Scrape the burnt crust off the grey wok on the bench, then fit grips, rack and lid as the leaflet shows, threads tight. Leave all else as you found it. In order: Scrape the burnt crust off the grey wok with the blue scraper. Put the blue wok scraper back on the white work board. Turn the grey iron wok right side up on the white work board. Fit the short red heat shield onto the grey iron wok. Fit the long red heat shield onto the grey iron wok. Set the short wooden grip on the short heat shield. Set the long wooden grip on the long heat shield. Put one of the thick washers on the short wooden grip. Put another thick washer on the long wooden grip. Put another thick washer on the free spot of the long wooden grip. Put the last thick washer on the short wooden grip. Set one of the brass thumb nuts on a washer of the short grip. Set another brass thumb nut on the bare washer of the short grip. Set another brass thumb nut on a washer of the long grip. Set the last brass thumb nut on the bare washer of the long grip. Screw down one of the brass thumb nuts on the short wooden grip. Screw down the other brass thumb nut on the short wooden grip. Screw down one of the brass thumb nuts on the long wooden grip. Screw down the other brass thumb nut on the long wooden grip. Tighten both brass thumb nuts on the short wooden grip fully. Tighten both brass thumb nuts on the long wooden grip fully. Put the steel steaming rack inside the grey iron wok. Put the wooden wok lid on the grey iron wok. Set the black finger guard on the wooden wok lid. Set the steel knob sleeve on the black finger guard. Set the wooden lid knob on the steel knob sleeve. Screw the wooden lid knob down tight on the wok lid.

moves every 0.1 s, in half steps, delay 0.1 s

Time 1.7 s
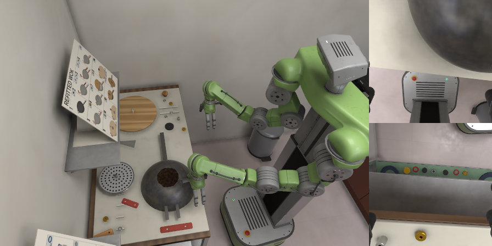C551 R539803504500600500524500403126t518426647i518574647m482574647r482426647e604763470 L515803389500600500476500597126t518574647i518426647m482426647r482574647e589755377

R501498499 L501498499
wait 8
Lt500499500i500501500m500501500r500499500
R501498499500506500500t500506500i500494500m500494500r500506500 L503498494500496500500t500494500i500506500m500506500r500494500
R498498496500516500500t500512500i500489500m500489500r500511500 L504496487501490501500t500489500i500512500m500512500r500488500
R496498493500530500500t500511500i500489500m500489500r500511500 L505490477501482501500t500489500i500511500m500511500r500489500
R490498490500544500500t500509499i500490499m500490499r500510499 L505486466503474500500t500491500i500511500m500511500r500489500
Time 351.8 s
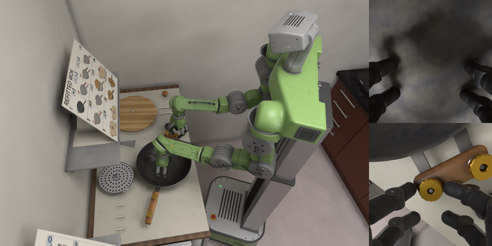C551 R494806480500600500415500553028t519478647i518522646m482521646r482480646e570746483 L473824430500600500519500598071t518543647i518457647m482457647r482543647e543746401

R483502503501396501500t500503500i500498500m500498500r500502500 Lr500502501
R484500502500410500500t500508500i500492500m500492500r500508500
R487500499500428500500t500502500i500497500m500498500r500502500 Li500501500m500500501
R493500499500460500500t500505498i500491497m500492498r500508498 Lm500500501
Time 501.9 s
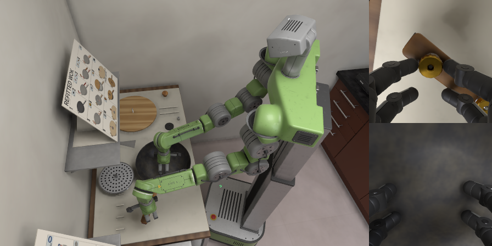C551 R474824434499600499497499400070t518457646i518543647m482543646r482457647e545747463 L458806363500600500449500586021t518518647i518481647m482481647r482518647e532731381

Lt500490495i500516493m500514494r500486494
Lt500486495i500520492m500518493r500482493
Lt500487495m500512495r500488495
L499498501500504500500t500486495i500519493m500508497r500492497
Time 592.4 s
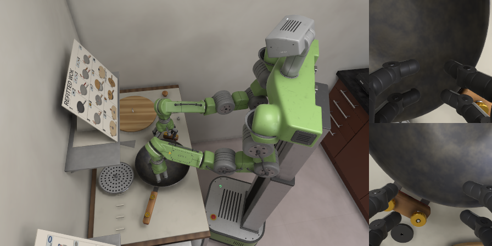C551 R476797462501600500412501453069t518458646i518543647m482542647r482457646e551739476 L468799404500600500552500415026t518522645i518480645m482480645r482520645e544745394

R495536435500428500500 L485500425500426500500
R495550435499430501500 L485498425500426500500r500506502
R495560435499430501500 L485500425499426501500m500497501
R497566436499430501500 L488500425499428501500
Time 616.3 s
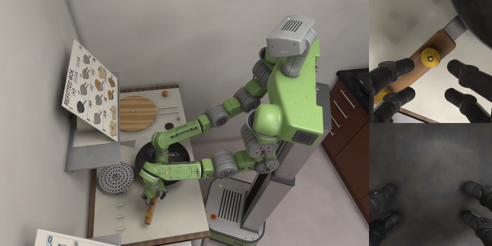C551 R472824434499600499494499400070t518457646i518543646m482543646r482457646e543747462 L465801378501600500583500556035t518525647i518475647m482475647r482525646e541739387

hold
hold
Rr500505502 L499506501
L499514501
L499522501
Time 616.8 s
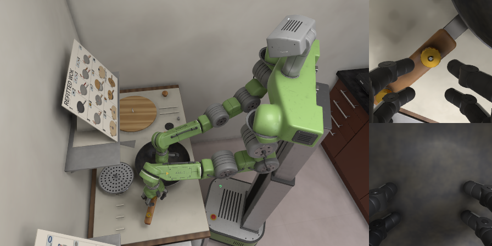C551 R472824434499600500494500400070t519457646i518543646m482543646r482457646e543747462 L465802378500600500583500556035t518525647i518475647m482475647r482525646e541739387

L500526500
L500524500
L500516500
Rr500504501
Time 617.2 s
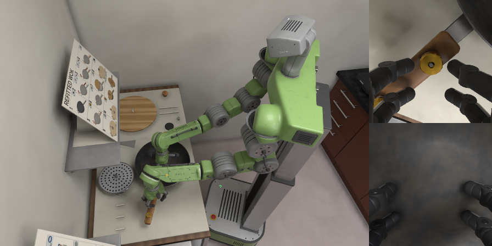C551 R472824434499600500494500400070t519457646i518543646m482543646r482457647e543747462 L465806378501600500583500556035t518525647i518475647m482475647r482525646e541741387

L500502503
Lt500497500i500504500m500503500r500498500
Lt500495500i500506500m500505500r500495500
Lt500495500i500506500m500505500
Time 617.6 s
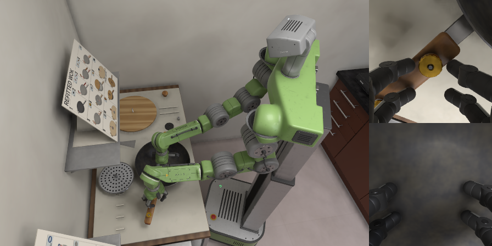C551 R472824434499600500494500400070t519457646i518543646m482543646r482457646e543747462 L465807378501600500583500556031t518523646i518477647m482476647r482524646e541741387

Lt500495500i500506500m500505500r500495500
Lt500495500i500506500m500505500r500495500
L500500500t500495500i500501499m500505500r500495500
Lt500501500m500506500r500495500
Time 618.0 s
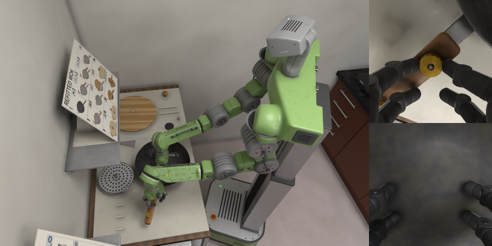C551 R472824434499600500494500400070t519457646i518543646m482543646r482457646e543747462 L465806378500600500583500556022t518519647i518481648m482482647r482518646e541741387

Lm500506500r500495500
Lm500506499r500495500
Li500501500m500506500r500495500
Lm500505500r500495500
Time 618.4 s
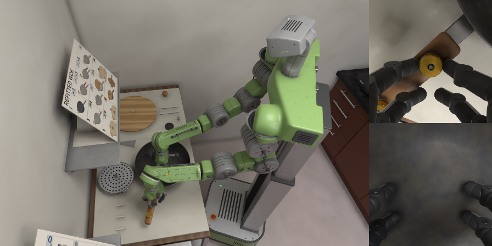C551 R472824434499600500494500400070t519457646i518543646m482543646r482457646e543747462 L465807378501600500583500556024t518520647i518480647m482490647r482511647e541741387

Lm500505500r500495500
Ri500502502r500503502 Lm500505500r500495500
L500500500t500495499i500507498m500506498r500494498
Lt500484494i500522491m500519489r500481489
Lt500476488i500534482m500531478r500469479
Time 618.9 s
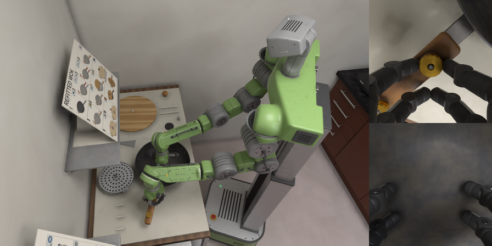C551 R472824434499600500494500400070t519457646i518543647m482543646r482457647e543747462 L465807378501600500583500556021t518518647i518481647m482494647r482507647e541741387

Lt500474486i500537479m500534475r500466476
Ri500503501 Lt500474487i500537479m500534476
Rr500503501
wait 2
L499498501500502500500
hold
Ri500504500
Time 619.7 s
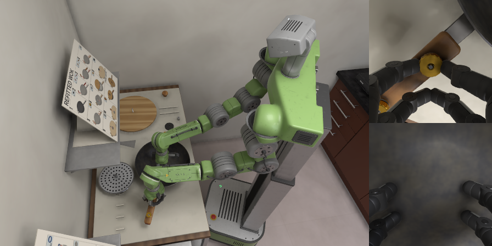C551 R472824434499600500494500400070t519457646i518543647m482543646r482457647e543747462 L465807378501600500583500555018t518516646i518483646m482496645r482505645e541741387

Rr500503500 L500498500
hold
Rr500503501 L500498500501502501500
Le499536499
Ri500503502m500500501 Le497536500
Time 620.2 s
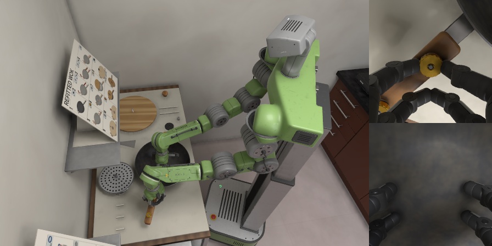C551 R472824434499600500494500400070t519457646i518543646m482543646r482457646e543747462 L465807378500600500584500555018t518516646i518483646m482496645r482505645e541741387

hold
hold
hold
hold
Rm500501500
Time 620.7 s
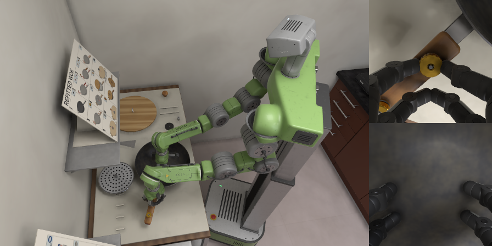C551 R472824434499600499494499400070t519457646i518543647m482543647r482457646e543747462 L465807378500600500584500554018t518516646i518483646m482496645r482505645e541741387

Rr500503502 L500496500
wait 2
L499496501500504500500
Ri500504501 L497496500500512500500
L496498499500522500500
L496498499500528500500
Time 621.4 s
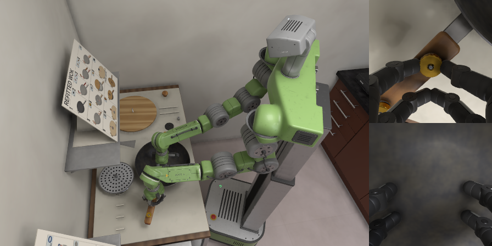C551 R472824434499600500494500400070t519457646i518543647m482543647r482457647e543747462 L465807378500600500586500551017t518516646i518483646m482496645r482505645e541741387

Rr500502501 L496496499500532500500
L496496499500534500500
L496498499500534500500
L494498500501532501500
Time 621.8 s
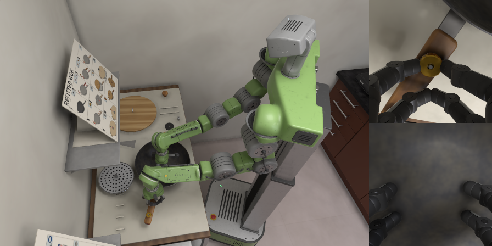C551 R472824434499600500494500400070t519457646i518543647m482543647r482457647e543747462 L464807377501600499595500531017t518516646i518483646m482496645r482505645e540742387

L496498499503528500500
L497498500501522499500
L499498501500514500500
hold
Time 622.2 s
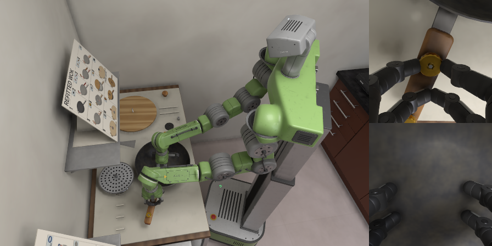C551 R472824434499600500494500400070t519457646i518543647m482543647r482457646e543747462 L463807377501600500599499513017t519516646i518483646m482496645r482505645e539743387

hold
hold
hold
L499498501500508500500
Rm500499500 L497498500500516500500
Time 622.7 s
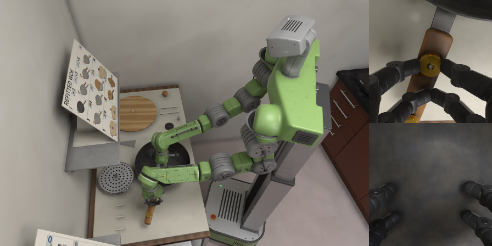C551 R472824434499600500494500400070t519457646i518543647m482543647r482457646e543747462 L463807377500600500600500509017t519516646i518483646m482496645r482505645e539743387

L496498502500526500500
L496498502500532500500
Ri500505501 L496498502500530500500
L496498502500524500500
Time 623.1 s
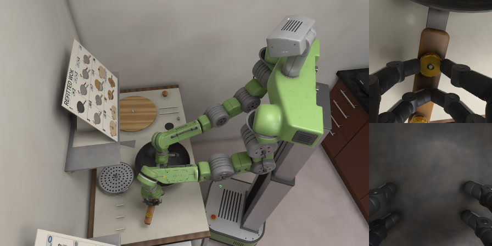C551 R472824434499600500494500400070t519457646i518543646m482543647r482457646e543747462 L462807377500600500600500492017t519516646i518483646m482496645r482505645e538743387

L499498501500514500500
hold
L500498500
Rr500501502
L500498500501504499500
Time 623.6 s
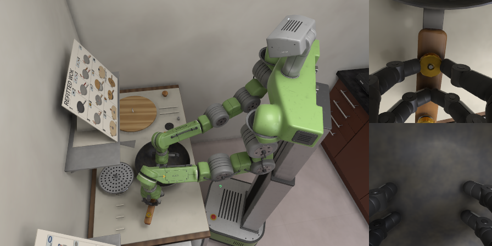C551 R472824434499600500494500400070t519457646i518543646m482543647r482457646e543747462 L462807377500600500599500485017t519516646i518483646m482496645r482505645e538744387

L499498501500510500500
Rm500501500 L499498501500516500500
Rm500501500 L497498503500524500500
Rr500501501 L496498502501532499500
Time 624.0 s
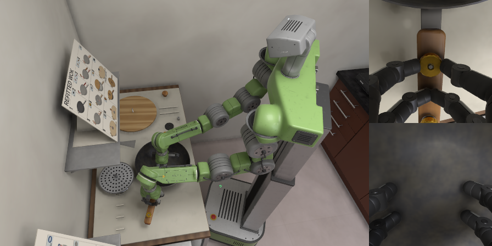C551 R472824434499600500494500400070t519457646i518543646m482543647r482457647e543747462 L462806377500600500597500478017t519516646i518483646m482496645r482505645e538744387

L496498502500530500500
L496498502500524500500
L499498501500514500500
Rm500499500
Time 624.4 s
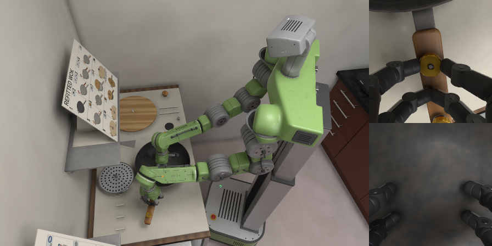C551 R472824434499600500494500400070t519457646i518543646m482543647r482457647e543747462 L461807377501600500592499460017t519516646i518483646m482496645r482505645e537744387

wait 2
Lt499487495i501520492m500519490r500482490
Lt501500500i500501500m500501500r500499500
Lt500501500i500499500m500499500r500501500
Lt500501500i500499500m500499500r500501500
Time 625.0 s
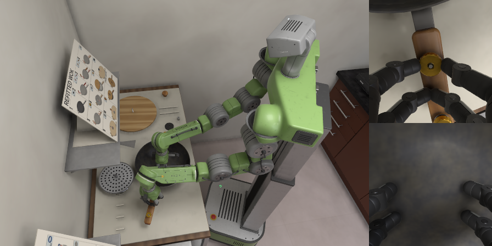C551 R472824434499600500494500400070t519457646i518543646m482543647r482457647e543747462 L461806377500600500592499460021t520518646i518481647m482494646r482507646e537744387

L501500501500502500500t499501499i500499499m500499499r500501499
Lt500502499i500498499m500498499r500502499e497516500
Rr500500501 Lt499509500i500492500m500487500r500513500
Rm500501500 Li500491500m500483501r500516501
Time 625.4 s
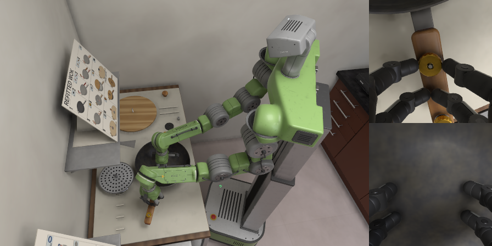C551 R472824434499600500494500400070t519457646i518543646m482543647r482457646e543747462 L461806377500600500591499459028t519522646i518478646m482490646r482512645e537746387

Rm500501500 Lt499505501i500495501m500485501
Ri500506501m500501500 Lt500499500i500500501
Rm500500501 L499496501t500498500i500502500
Rm500500501 L499490501i500502500
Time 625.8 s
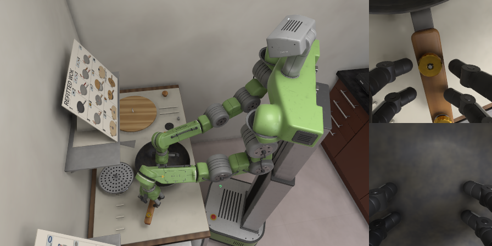C551 R472824434499600500494500400070t519457646i518543646m482543647r482457646e543747462 L461806377501600500591499459037t519526646i518473647m482476647r482524646e537745387

Rm500499500 L500480500
Rm500500499 L500470500
Rm500500499 L500468500
Rm500500501 L499474501
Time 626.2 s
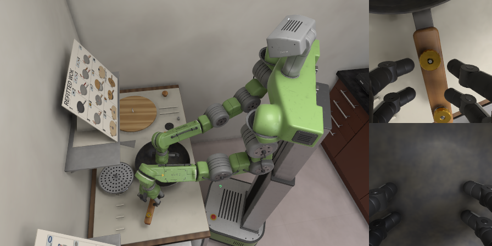C551 R472824434499600500494500400070t519457646i518543646m482543646r482457646e543747462 L461802377500600500591500459035t519525646i518475647m482475647r482525646e537744387

Rm500500501 L501486501
L500492500
Rr500500502
L500500500
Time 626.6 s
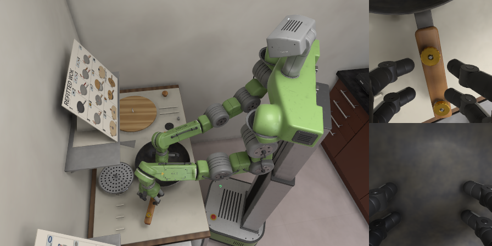C551 R472824434499600500494500400070t519457646i518543646m482543647r482457646e543747462 L461799377500600500591500459035t519525646i518475647m482475647r482525646e536742387

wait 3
L499502501
hold
Rm500500499
Le503510500
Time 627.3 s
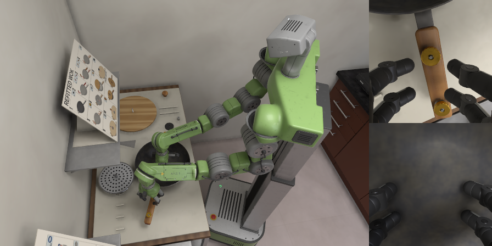C551 R472824434499600500494500400070t519457646i518543646m482543647r482457647e543747462 L461799378500600500591499459035t519525646i518475647m482475647r482525646e536742387

hold
hold
Rm500500501 L500500494500494500500
Ri500506502r500499501 L501500487500484500500
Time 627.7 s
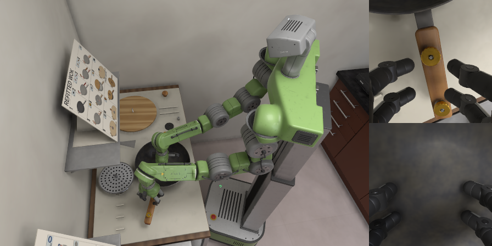C551 R472824434499600500494500400070t519457646i518543646m482543646r482457647e543747462 L461799377500600500591499459035t519525646i518475647m482475647r482525646e536743387

L499500475500470500500
L497500462500456500500
L497502448500442500500
Ri500507501 L498502441500432500500
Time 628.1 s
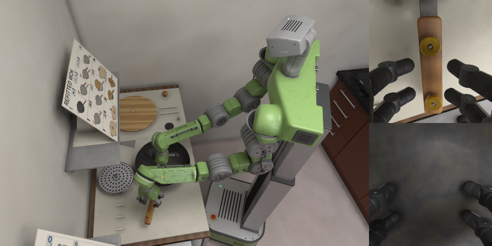C551 R472824434499600499494499400070t519457646i518543647m482543647r482457647e543747462 L460799371501600500598499482035t519525646i518475647m482475647r482525646e535741384

L498502438500432500500
L497502442499436501500
L497504453499448501500
L499504466499462499500
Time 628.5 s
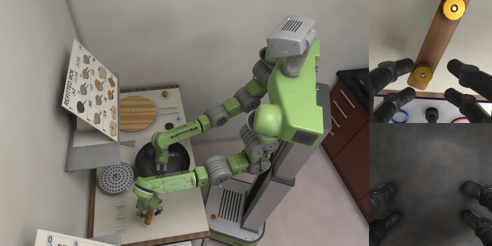C551 R472824434499600499494499400070t519457646i518543647m482543647r482457647e543747462 L460800359500600500596500529035t519525646i518475647m482475647r482525646e533739380

L499504483499478499500
Ri500507500 L500504494499490501500
L500502500
L500500500500500500500
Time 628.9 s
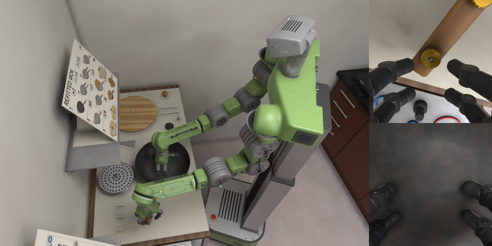C551 R472824434499600500494500400070t519457646i518543647m482543647r482457646e543747462 L460801355500600500591500542035t519525646i518475647m482475647r482525646e533739379

hold
hold
Ri500507501 L500506503
L501512501
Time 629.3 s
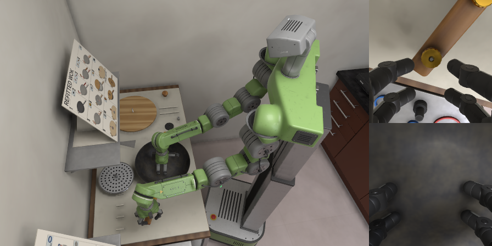C551 R472824434499600500494500400070t519457646i518543646m482543647r482457646e543747462 L460801355501600500591499542035t519525646i518475647m482475647r482525646e533739379

L503522503
L501526501
L501522501
L500514500
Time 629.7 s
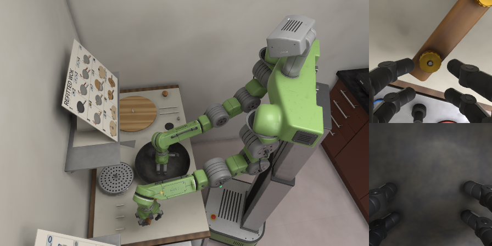C551 R472824434499600500494500400070t519457646i518543646m482543647r482457646e543747462 L460805356501600500591499542035t519525646i518475647m482475647r482525646e533741379

hold
hold
Ri500508501 L500500503
L500500503t500496500i500505500m500505500r500495500
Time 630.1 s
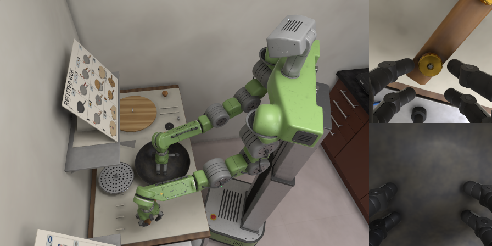C551 R472824434499600500494500400070t519457646i518543646m482543647r482457646e543747462 L460806355501600500591499542035t519525646i518475647m482475647r482525646e533742379

Rm500500499
Lt500496500i500505500m500505500r500495500
Lt500496500i500505500m500505500r500495500
Rm500500501 Lt500496500i500505500m500505500r500495500
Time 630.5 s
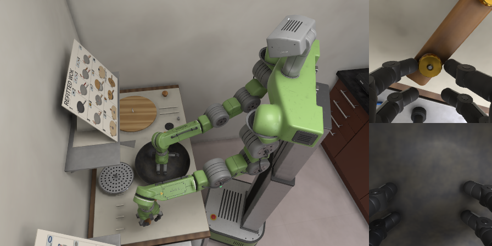C551 R472824434499600500494500400070t519457646i518543646m482543646r482457646e543747462 L460806356501600500591499542026t519521646i518479647m482480647r482520646e533742379

Rm500500501 Lt500496501i500501500m500505500r500495500
Lt500501500m500505500r500495500
Lm500505500r500495500
Lm500505500r500495500
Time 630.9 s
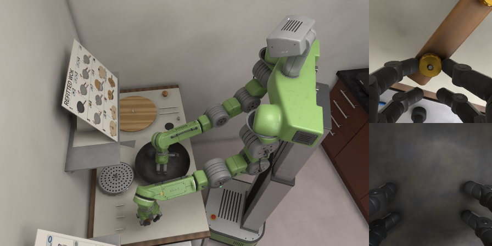C551 R472824434499600500494500400070t519457646i518543646m482543647r482457646e543747462 L460806356500600500591499542023t519519647i518480647m482486647r482514647e533742379

Lm500505500r500495500
Lm500505500r500495500
Lm500505500r500495500
Rr500499502 Lt500496499i500508497m500506497r500494497
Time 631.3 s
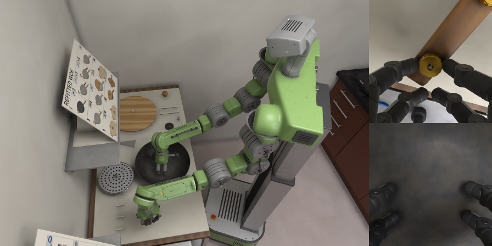C551 R472824434499600500494500400070t519457646i518543646m482543647r482457646e543747462 L460806356501600500591499542024t519520646i518480647m482491647r482508647e533742379

Lt500486494i500523490m500519489r500481489
Lt500478490i500534482m500530480r500470480
Lt500478490i500534482m500530480r500470480
Lt499476489i500537480m500532478r500468478
Lt499476488i500536480
